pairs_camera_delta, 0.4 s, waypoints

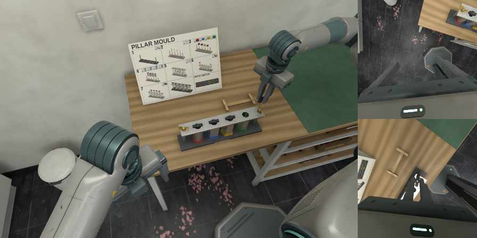R 338 -85 897, 6 55 83, 60 65 -47, 16. L -93 188 562, 5 56 83, 79 -53 31, 128. Base. Camera 897, -5 -55 -83

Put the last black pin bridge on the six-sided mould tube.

R: position x=-59 y=+36 z=-7 rotation rx=+1.1 ry=+12.0 rz=+18.1 grip=-16 | L: position x=-1 y=+0 z=+0 rotation rx=+0.1 ry=+0.0 rz=+0.0 | base forward=+0 left=+1 turn_left=+0.0
